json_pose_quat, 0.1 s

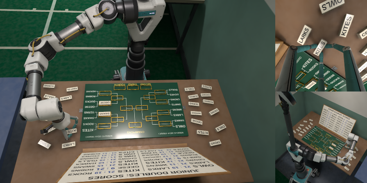R 554 -508 816, 0 0 -100, -100 -2 0, 29, tips 0 -22 199, 17 11 199, -17 11 199. Base. Camera 887 -286 1743, -47 18 -87, 23 97 8
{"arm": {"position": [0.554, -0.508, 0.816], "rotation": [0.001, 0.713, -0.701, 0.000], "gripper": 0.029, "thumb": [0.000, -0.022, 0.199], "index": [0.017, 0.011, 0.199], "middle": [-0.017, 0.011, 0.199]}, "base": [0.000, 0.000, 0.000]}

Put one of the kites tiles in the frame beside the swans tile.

{"arm": {"position": [0.554, -0.505, 0.831], "gripper": 0.012, "thumb": [0.000, -0.012, 0.197], "index": [0.011, 0.004, 0.197], "middle": [-0.011, 0.005, 0.197]}}
